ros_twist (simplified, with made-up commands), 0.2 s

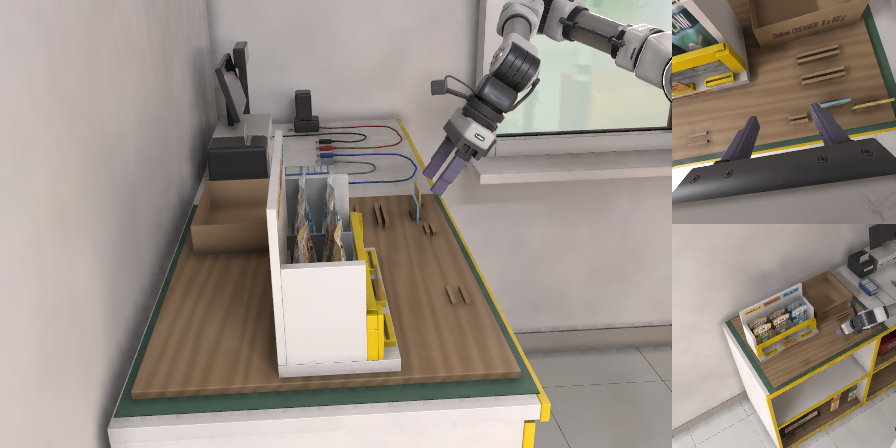R 657 234 119, 52 21 -83, 39 -92 1, 72. Base. Camera 420 1350 527, 32 -86 -40, -94 -34 -3

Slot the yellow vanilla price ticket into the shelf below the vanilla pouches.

twist: {linear: {x: 0.029, y: -0.224, z: -0.017}, angular: {x: 0.00, y: 0.00, z: 0.00}}
gripper: {position: 0.075}
cmd_vel: {linear: {x: 0.000, y: 0.000}, angular: {z: 0.00}}
